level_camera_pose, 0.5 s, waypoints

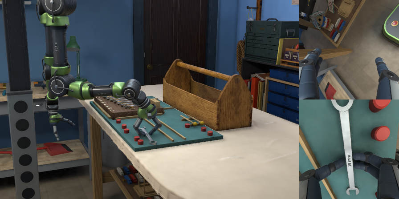R -12 558 1596, 0 100 0, -97 0 -24, 17, tips 0 -18 129, 12 17 130, -12 16 131. L -573 783 2321, 49 84 22, -52 49 -70, 126, tips 0 75 145, 12 -74 147, -12 -74 147. Base. Camera 1528, 0 23 97, 100 0 0
R497639649500600500403500476017t500500500i500500500m500500500 L357696830549584522448549430126t500500500i500500500m500500500 B500500500

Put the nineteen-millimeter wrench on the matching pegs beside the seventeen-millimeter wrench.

R497639649500600499403500476005t500507498i500494498m500493498
